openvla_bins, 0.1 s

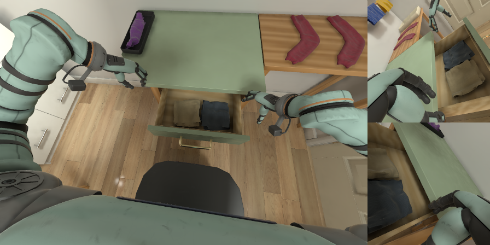R 250 -45 449, 4 33 94, -36 -88 32, 81, tips 13 -9 104, 18 88 105, 3 88 105. L -157 -126 408, 4 34 94, -93 35 -9, 24, tips 13 -21 104, 18 -58 105, 3 -58 105. Base. Camera 1200, -4 -33 -94

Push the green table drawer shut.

128 129 127 129 128 128 255 128 128 128 128 128 128 128 128 128 128 129 127 129 128 128 76 128 128 128 128 128 128 128 128 128 109 128 128
